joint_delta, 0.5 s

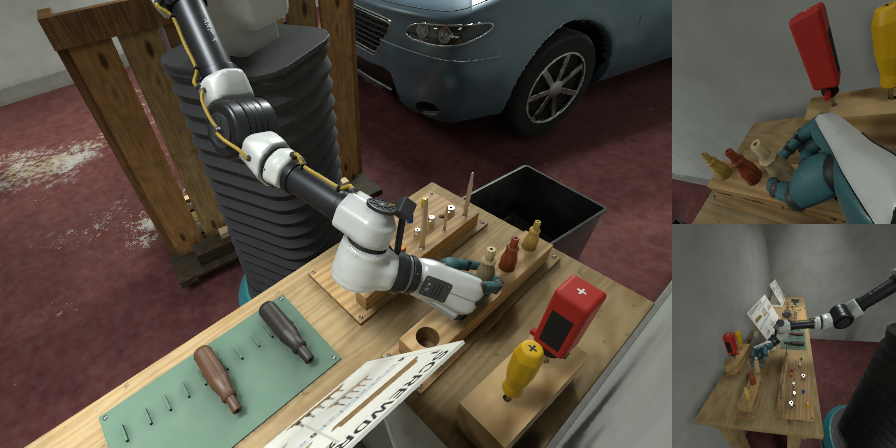R joints 34 23 49 81 -44 -1, 644 -296 83, 33 82 -48, 93 -37 -1, 14, tips 16 27 124, 15 66 126, 6 45 62, -10 43 56, -22 42 51. Torso joints 432. Base. Camera 669 -753 598, -41 61 -68, 87 48 -9

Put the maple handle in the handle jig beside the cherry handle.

R488476545339506574486t500507498i501492498m500499501r500499500l501500501 B500500500
